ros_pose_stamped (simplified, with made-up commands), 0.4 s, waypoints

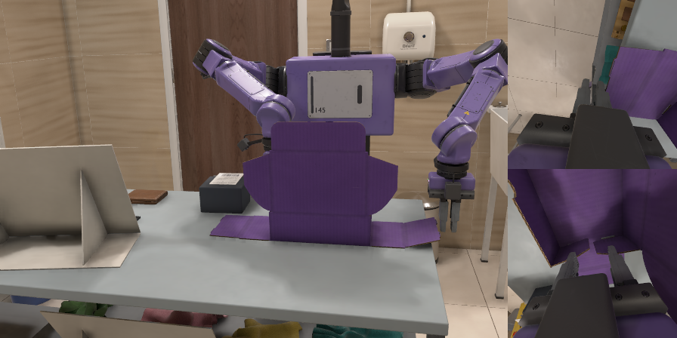R 562 -134 81, 5 0 -100, 100 -4 5, 53. L 579 267 31, 0 0 -100, -4 -100 0, 12. Base. Camera 1769 61 493, -94 -20 -26, -19 98 -4
right_pose: {position: {x: 0.5622, y: -0.1341, z: 0.0814}, orientation: {x: 0.722, y: 0.691, z: 0.018, w: 0.019}}
right_gripper: {position: 0.0526}
left_pose: {position: {x: 0.5792, y: 0.2666, z: 0.0307}, orientation: {x: 1.000, y: -0.021, z: -0.002, w: 0.002}}
left_gripper: {position: 0.0122}
base: {forward: 0.0000, left: 0.0000, turn_left: 0.000}

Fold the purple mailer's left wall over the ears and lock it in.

right_pose: {position: {x: 0.5628, y: -0.1360, z: 0.0688}, orientation: {x: 0.722, y: 0.692, z: 0.011, w: 0.014}}
right_gripper: {position: 0.0537}
left_pose: {position: {x: 0.5811, y: 0.2541, z: 0.0264}, orientation: {x: 0.998, y: -0.021, z: -0.002, w: 0.056}}
